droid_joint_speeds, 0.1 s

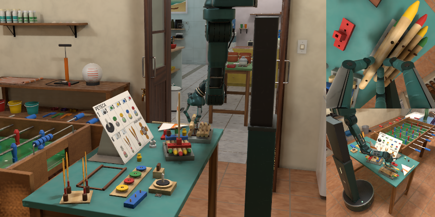R joints 77 20 83 45 -94 100, 262 -401 100, 10 -4 -99, -99 -14 -9, 20, tips 0 -25 153, 14 8 151, -13 7 151. Torso joints 793. Base. Camera -168 1637 668, 28 -93 -23, -96 -29 -1

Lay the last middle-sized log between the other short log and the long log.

[0.12, 0.06, -0.17, 0.02, 0.02, -0.02, 0.97, 0.000, 0.000, 0.000, 0.000, 0.000, 0.000, 0.000, 0.000, 0.000, 0.000, 0.000, 0.000, 0.00]
